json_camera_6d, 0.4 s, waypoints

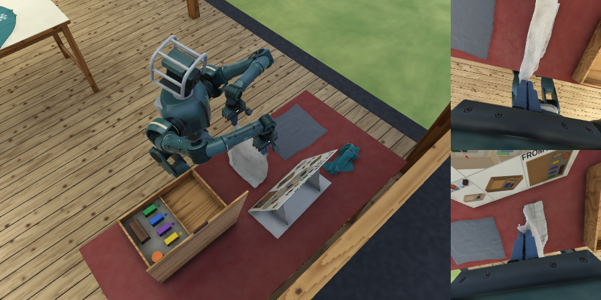R 180 7 1511, 4 56 83, -77 54 -33, 2. L 43 -134 1586, 4 57 82, -77 54 -34, 2. Base. Camera 1485, -3 -57 -82
{"right": {"position": [0.180, 0.007, 1.511], "rotation": [0.635, 0.623, -0.457, -0.772, 0.543, -0.331], "gripper": 0.002}, "left": {"position": [0.043, -0.134, 1.586], "rotation": [0.641, 0.618, -0.455, -0.767, 0.544, -0.341], "gripper": 0.002}, "base": [0.000, 0.000, 0.000]}

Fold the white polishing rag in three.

{"right": {"position": [0.206, 0.006, 1.549], "rotation": [0.634, 0.623, -0.459, -0.772, 0.543, -0.329], "gripper": 0.000}, "left": {"position": [0.070, -0.134, 1.623], "rotation": [0.641, 0.618, -0.455, -0.767, 0.545, -0.340], "gripper": 0.000}, "base": [0.000, 0.000, 0.000]}
